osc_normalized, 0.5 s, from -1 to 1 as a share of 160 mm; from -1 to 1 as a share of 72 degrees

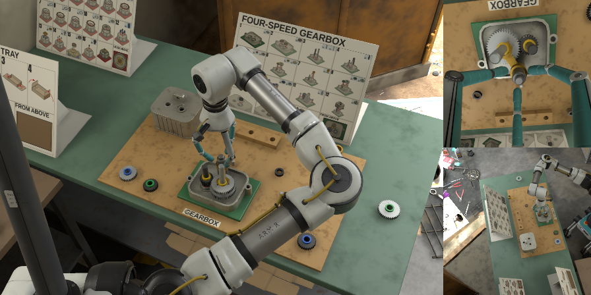R 550 -282 119, 0 0 -100, 87 49 0, 38, tips 0 -23 199, 23 14 199, -23 14 199. Base. Camera -278 -378 1157, 64 7 -77, 3 -100 -7

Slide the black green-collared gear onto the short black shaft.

[-0.016, 0.434, 0.115, 0.002, -0.001, -0.223, 0.42, 0.000, -0.018, 0.000, 0.009, 0.005, 0.000, -0.010, 0.002, 0.000, 0.000, 0.000, 0.000]
